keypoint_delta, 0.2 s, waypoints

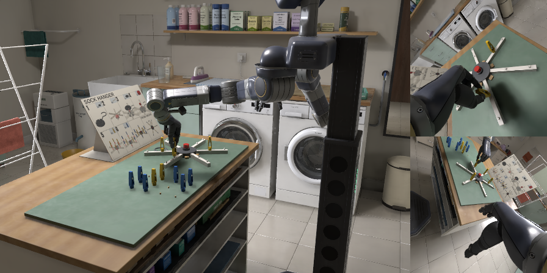R 312 431 1839, 0 100 0, -94 0 -33, 96, tips 15 -12 123, 21 106 124, 4 106 125, -13 107 122, -28 104 102. L -132 508 1531, -1 100 -1, -40 -1 -92, 3, tips 15 -33 124, 16 -57 125, 7 -45 64, -10 -42 57, -22 -41 52. Base. Camera 603, 0 30 95, 100 1 0

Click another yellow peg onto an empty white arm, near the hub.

R500500500501500499500501503 L499506501502500504498500496t501494499i501506498m500500500r500500500l501501501 B500499500
